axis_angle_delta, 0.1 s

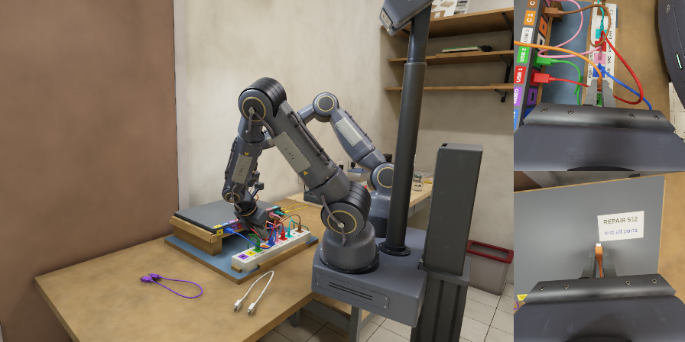R 574 -42 155, 26 -5 -97, -17 -99 0, 12. L 370 106 106, -10 -58 -81, -99 17 0, 8. Base. Camera -185 984 543, 54 -81 -21, -83 -56 2

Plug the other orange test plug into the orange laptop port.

right position: 0.0 0.0 0.0; gripper: 0.0
left position: 0.1 0.0 -0.5; rotation: 0.42 -0.89 -0.18 0.3; gripper: 0.0
